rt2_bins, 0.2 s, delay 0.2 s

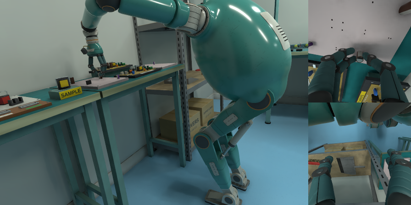R 220 -283 1035, 1 -1 -100, 0 100 -1, 126, tips 0 -75 146, 12 74 147, -12 74 147. L 517 420 842, 1 0 -100, 98 22 1, 14, tips 0 15 146, 12 -19 146, -12 -13 148. Base. Camera -321 1001 949, 62 -73 -29, -78 -61 -12

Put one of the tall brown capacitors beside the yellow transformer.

0 128 128 128 128 128 128 0 128 128 128 128 128 128 128 128 128 128 128 135 128 128 128 255 128 128 128 128 128 128 128 128 128 128 128 128
